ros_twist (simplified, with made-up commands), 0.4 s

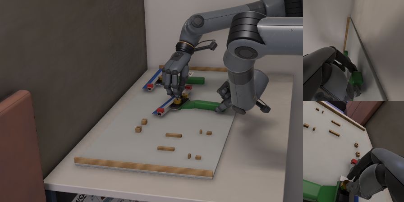R 664 -206 64, 2 7 -100, 38 92 7, 5, tips 17 36 124, 24 58 125, 6 58 125, -13 40 67. L 521 -211 25, 69 -12 -72, -2 98 -18, 10, tips 14 -28 123, 25 -64 125, 6 -45 63, -14 -43 56. Camera 238 1329 650, 30 -88 -36, -95 -30 -5

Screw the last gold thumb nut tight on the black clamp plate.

right_twist: {linear: {x: 0.001, y: -0.003, z: -0.028}, angular: {x: -0.02, y: 0.00, z: 0.01}}
right_gripper: {position: 0.005}
right_thumb: {thumb_x: 0.000, thumb_y: 0.000, thumb_z: 0.000}
right_index: {index_x: 0.000, index_y: 0.000, index_z: 0.000}
right_middle: {middle_x: 0.000, middle_y: 0.000, middle_z: 0.000}
right_ring: {ring_x: 0.000, ring_y: 0.000, ring_z: 0.000}
left_twist: {linear: {x: 0.000, y: 0.000, z: 0.000}, angular: {x: 0.00, y: 0.00, z: 0.00}}
left_gripper: {position: 0.000}
left_thumb: {thumb_x: 0.003, thumb_y: 0.001, thumb_z: 0.000}
left_index: {index_x: 0.000, index_y: 0.000, index_z: 0.000}
left_middle: {middle_x: 0.000, middle_y: 0.000, middle_z: 0.000}
left_ring: {ring_x: 0.000, ring_y: 0.000, ring_z: 0.000}
